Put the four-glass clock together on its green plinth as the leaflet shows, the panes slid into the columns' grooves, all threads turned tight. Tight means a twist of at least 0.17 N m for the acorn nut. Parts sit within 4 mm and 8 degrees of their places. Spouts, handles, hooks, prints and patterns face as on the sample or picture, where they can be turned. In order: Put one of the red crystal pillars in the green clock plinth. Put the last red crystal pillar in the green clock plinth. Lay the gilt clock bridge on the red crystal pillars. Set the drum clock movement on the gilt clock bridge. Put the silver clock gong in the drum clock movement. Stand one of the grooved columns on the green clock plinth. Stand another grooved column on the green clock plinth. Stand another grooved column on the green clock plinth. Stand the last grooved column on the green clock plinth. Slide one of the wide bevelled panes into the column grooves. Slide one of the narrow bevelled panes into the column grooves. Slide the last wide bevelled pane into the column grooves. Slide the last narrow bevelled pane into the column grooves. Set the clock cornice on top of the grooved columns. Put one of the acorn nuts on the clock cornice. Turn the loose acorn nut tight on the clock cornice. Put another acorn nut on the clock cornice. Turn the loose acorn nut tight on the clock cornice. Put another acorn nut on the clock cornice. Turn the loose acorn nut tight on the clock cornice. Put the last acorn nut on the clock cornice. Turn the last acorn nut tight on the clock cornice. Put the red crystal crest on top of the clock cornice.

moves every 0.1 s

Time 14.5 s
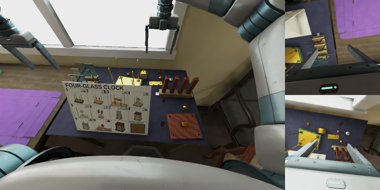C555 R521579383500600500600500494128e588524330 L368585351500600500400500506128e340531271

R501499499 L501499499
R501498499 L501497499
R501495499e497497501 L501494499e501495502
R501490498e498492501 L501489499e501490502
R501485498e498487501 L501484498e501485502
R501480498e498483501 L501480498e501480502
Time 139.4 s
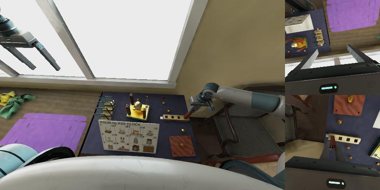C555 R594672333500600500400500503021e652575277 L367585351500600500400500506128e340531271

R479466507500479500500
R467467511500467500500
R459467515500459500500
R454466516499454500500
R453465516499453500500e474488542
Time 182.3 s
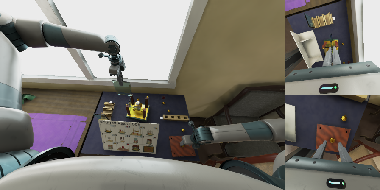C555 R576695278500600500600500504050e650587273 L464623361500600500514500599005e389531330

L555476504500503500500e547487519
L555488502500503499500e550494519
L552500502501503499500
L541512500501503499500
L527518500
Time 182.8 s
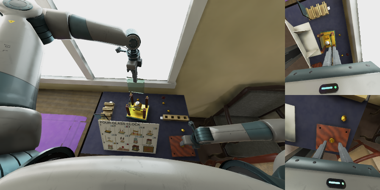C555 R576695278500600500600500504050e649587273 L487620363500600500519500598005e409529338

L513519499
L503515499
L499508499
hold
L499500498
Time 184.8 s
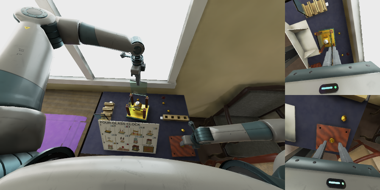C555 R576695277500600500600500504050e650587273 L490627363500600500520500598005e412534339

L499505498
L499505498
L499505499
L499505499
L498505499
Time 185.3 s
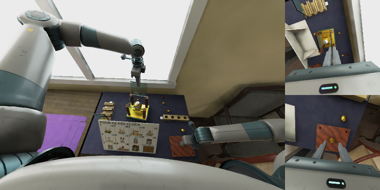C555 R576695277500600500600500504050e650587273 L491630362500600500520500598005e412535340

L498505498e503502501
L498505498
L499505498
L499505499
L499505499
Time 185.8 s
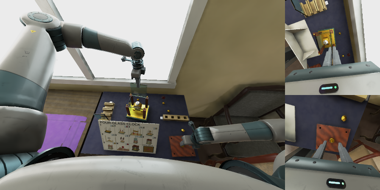C555 R576695277500600500600500504050e650587273 L490633362500600500520500598005e413536340

L499505499
L499505499
L499505499
L499503499
hold
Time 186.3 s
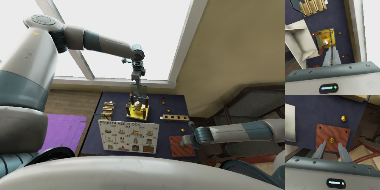C555 R576695277500600500600500504050e650587273 L490636362500600500520500598005e413538340

hold
hold
L499511499
L499524499
L499536498
L499540499e507525503
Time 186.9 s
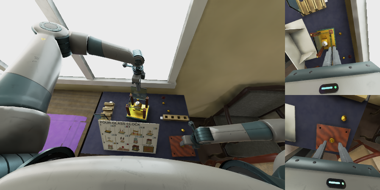C555 R576695277500600500600500504050e650587273 L490645363500600500520500598005e414543341

L499542498e509526503
L499541499e509526502
L499542499e508530501
L499541499e509528501
L498538499
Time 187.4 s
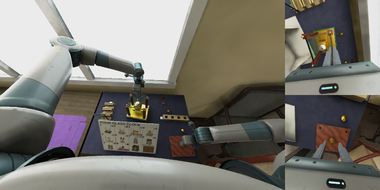C555 R576695277500600500600500504050e650587273 L490664363500600500520500598005e418555342

L499532499
L499522499
L499514498
L499507498
hold
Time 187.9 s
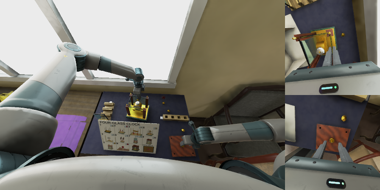C555 R576695277500600500600500504050e650587273 L490672362500600500520500598005e420562342

hold
L499500499500500500519
hold
hold
hold
L498497499
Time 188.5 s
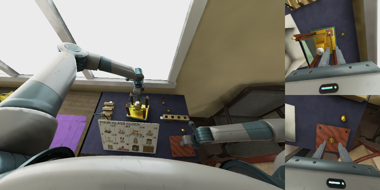C555 R576695277500600500600500504050e650587273 L490672362500600500520500598024e420562342

L498487499
L498475499
L496467498
L492466496e488476499
L480469493500499500500
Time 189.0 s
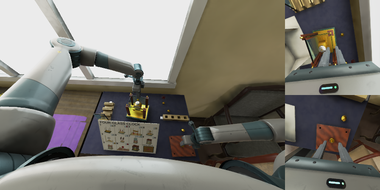C555 R576695277500600500600500504050e650587273 L489663362500600501520499598024e416555342

L467473489499498500500
L454481485499497500500
L446488483500497500500
L441495481500497500500e447490480
L440497480500497500500
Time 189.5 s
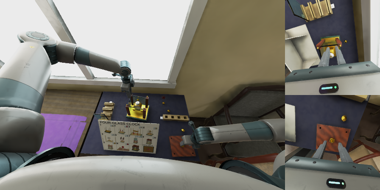C555 R576695277500600500600500504050e650587273 L470655356500600501517499599024e397549336

L439498480499497500500
L439499479499496500500
L438500480499496501500
L439500480500496501500e451496465
L439499480500497501500e453498462
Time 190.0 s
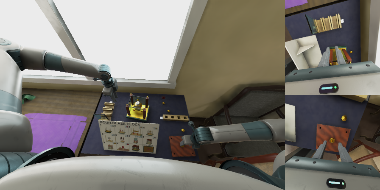C555 R576695278500600500600500504050e650587273 L443655348500600500511500599024e373547321

L440500479500497500500e449508454
L441502480500497500500e452512452
L444506481500497500500
L454512486500497501500
L467519489
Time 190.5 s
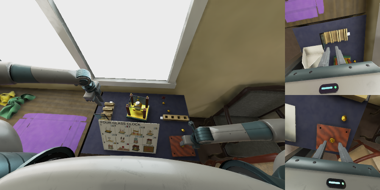C555 R576695278500600500600500504050e650587273 L418658340501600501506499600024e353551301

L483521494
L493517497
L499511498
L500504498500500500500
hold
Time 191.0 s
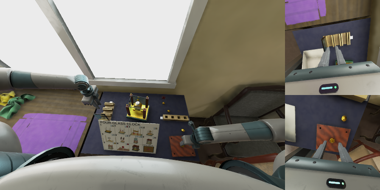C555 R576695278500600500600500504050e650587273 L413665338500600500506500600024e351554299

L500499499
hold
hold
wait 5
L501499499
L502499499
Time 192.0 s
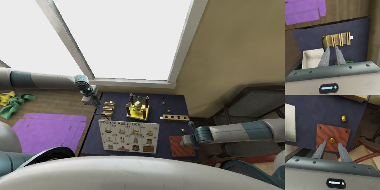C555 R576695278500600500600500504050e650587273 L414664338500600500506500600024e352554299

hold
hold
hold
L499503489
L499508480e493513489
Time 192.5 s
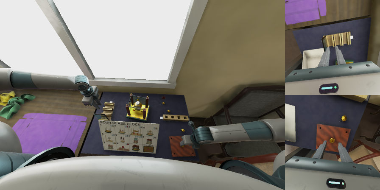C555 R576695278500600500600500504050e650587273 L414665336500600500506500600024e351554299

L498512471
L497514469
L498518476
L499522485
L500524493
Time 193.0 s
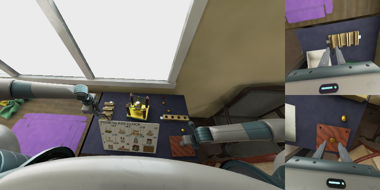C555 R576696278500600500600500504050e650587274 L413674327500600500506500600024e349560294

L500524497
L500520498
L500515499
L500508499
hold
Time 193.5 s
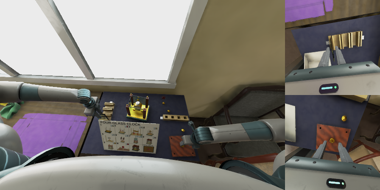C555 R576696278500600500600500504050e650587273 L413681326500600500506500600024e351565296

hold
hold
L500499499500500500476
hold
hold
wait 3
